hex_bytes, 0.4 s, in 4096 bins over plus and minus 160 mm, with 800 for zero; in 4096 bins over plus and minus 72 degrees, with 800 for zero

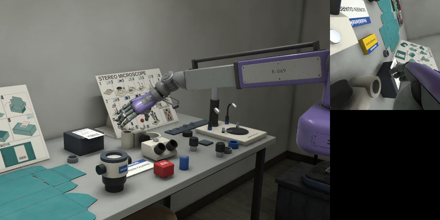R -118 427 1466, -41 83 38, -68 0 -73, 93, tips 15 -25 115, 21 119 110, 4 120 113, -12 120 110, -29 115 88. Base. Camera 530, 1 24 97, 100 -3 0

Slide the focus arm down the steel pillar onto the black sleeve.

9147FE997800800800000800800800800800800800800800800800800800800800800800800
